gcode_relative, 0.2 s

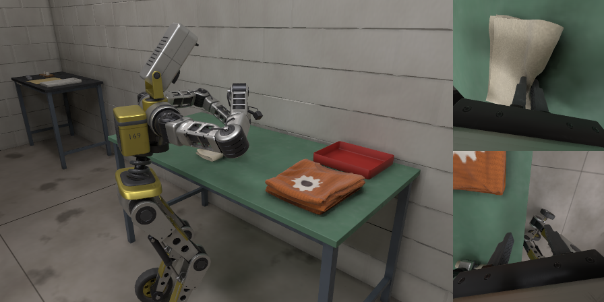R 298 -261 1033, 0 0 -100, -76 -65 0, 59. L 418 181 822, -14 59 -80, 19 -78 -60, 9. Base. Camera -241 -1408 1506, 36 86 -36, 92 -40 -2

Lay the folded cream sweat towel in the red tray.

T2 G91 G1 X-0.7 Y2.6 Z22.7 A0.0 B0.0 C0.0 S5.2
